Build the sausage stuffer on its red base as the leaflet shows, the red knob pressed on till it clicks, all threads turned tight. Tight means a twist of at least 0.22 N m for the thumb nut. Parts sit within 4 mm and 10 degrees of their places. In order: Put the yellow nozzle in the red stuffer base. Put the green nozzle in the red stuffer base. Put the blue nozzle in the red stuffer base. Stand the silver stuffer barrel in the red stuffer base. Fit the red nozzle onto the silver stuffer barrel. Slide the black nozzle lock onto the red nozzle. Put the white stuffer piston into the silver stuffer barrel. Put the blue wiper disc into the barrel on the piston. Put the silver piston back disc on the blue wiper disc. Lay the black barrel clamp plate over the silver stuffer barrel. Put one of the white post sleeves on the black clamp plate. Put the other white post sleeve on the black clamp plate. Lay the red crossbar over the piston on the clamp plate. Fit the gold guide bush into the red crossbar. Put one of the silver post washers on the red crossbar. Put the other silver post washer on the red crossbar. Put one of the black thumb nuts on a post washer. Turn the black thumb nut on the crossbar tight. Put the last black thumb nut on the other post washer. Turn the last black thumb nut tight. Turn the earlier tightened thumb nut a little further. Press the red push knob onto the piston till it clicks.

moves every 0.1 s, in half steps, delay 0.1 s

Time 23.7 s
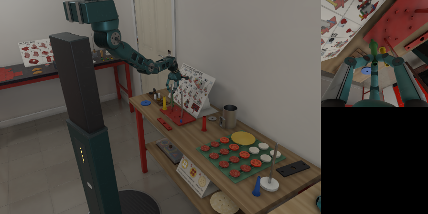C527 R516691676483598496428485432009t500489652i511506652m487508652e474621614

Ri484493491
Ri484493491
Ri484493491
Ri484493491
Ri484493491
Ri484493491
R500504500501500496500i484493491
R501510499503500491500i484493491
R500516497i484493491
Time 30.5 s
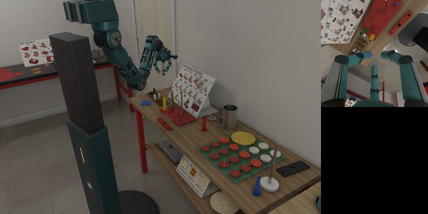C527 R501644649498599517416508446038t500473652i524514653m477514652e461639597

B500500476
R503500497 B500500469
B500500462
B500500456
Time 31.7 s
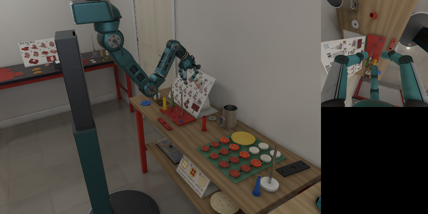C527 R539644600506598516401508491038t500473652i524514653m477514652e479639572

B500500419
B500500418
B500500417
B500500417
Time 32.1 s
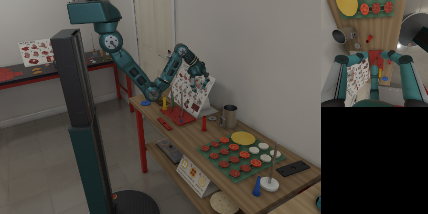C527 R548644568510598514402508516038t500473652i524514653m477514652e483639556

B500500418
B500500419
B500500421
B500500424
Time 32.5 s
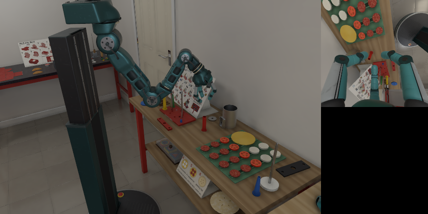C527 R549644536513598511409508540038t500473652i524514653m477514652e483639540

B500500428
B500500432
B500500436
B500500441
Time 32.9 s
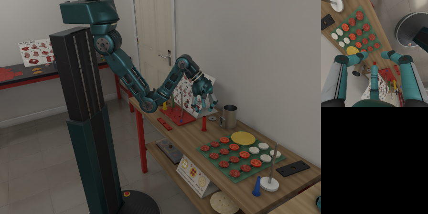C527 R543644506516598508420508560038t500473652i524514653m477514652e480639527

B500500446
B500500452
B500500458
R501500502 B500500465
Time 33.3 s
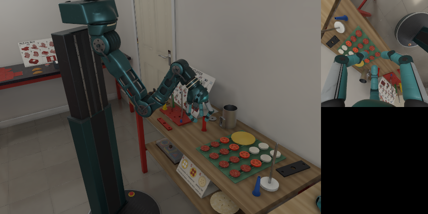C527 R536644489517598505430508571038t500473652i524514653m477514652e476639518

B500500472
B500500479
R501500502 B500500486
hold
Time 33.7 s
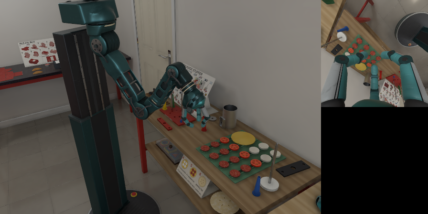C527 R532644483517598504434508574038t500473652i524514653m477514652e474639514

B504500499
B513500500
B524500500
R506504495 B535500501
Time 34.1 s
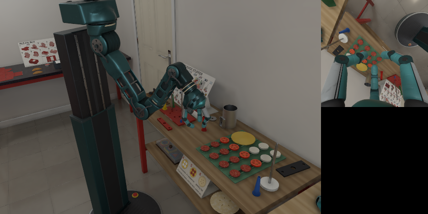C527 R537643479517598504434509575038t500473652i524514653m477514652e478639511

B544500501
B553500500
R503502498500500500500 B559500500
B563500500
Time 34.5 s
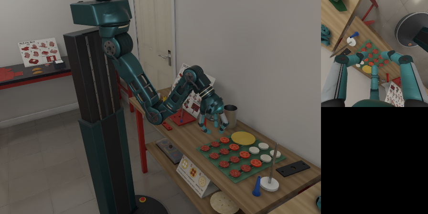C527 R554644465517598504434508575038t500473652i524514653m477514652e495639497

B564500500
B564500500
B563500500
R500500500 B559500500
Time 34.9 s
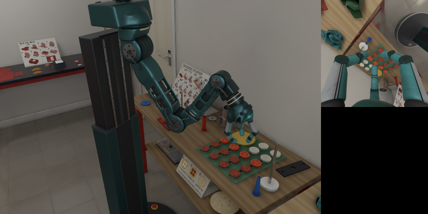C527 R579644445517598504434508575038t500473652i524514653m477514652e517639479

B552500500
B544500500
B535500500
B524500500
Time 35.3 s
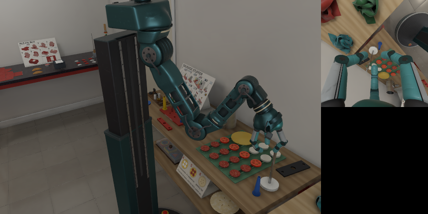C527 R593644434517598504434508575038t500473652i524514653m477514652e533639466

B512500500
B503500502
B500500507
B499500516
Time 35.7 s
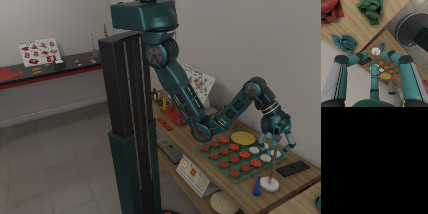C527 R595643435517598504433508574038t500473652i524514653m477514652e536639465

B499500526
R506502501 B500500534
B501500542
B500500549
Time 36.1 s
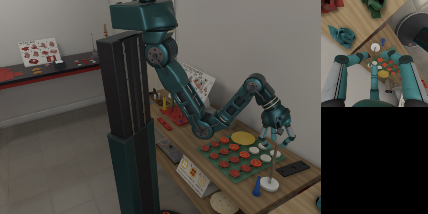C527 R601644445517598506426508567038t500473652i524514653m477514652e539639470

B500500556
B500500562
B500500567
R501500502 B500500571
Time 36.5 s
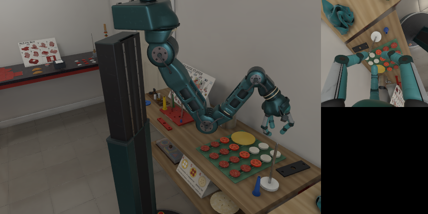C527 R609644472515598509414508550038t500473652i524514653m477514652e543639482

B500500575
B500500578
B500500579
B500500581
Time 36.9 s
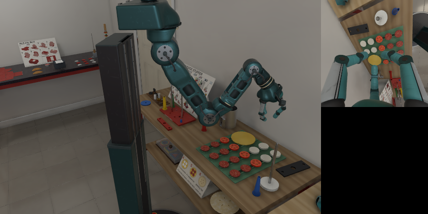C527 R612644500513598512405508531038t500473652i524514653m477514652e545639497

B500500581
B500500580
B500500578
B500500575
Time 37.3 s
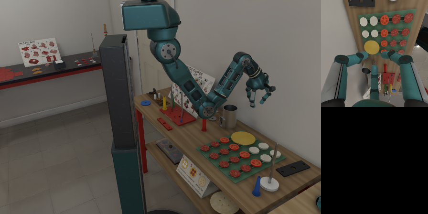C527 R607644532509598515401508507038t500473652i524514653m477514652e544639512

B500500571
B500500567
B500500561
B500500555
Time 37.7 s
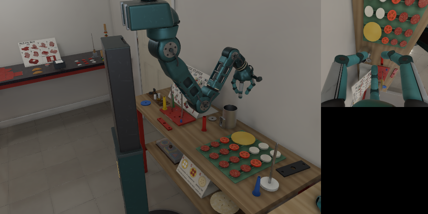C527 R596644559506598516402508484038t500473652i524514653m477514652e539639525

R501500498 B500500548
B500500541
R501500498 B500500533
B500500525
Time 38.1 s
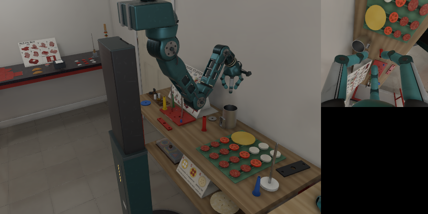C527 R589644571504598517404508473038t500473652i524514653m477514652e535639532

R501500498 B500500517
R502500496 B500500508
hold
hold
